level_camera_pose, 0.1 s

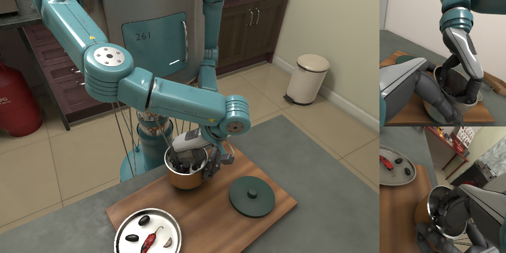R -5 563 417, 0 100 0, -97 0 24, 27, tips 15 26 124, 24 68 125, 6 68 125. L 7 557 420, -65 34 -68, -72 0 69, 96, tips 15 23 118, 21 -104 125, 5 -99 127. Base. Camera 633, 0 70 71, 100 0 0
R499641354500600500403500524027t500500500i500500500m500500500 L502639355435534432428500569096t500500500i500500500m500500500 B500500500

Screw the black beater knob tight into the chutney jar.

R499641354500600500403500524021t500504500i500496500m500496500 L502639355435534432428500569094t497487504i499518504m500508500
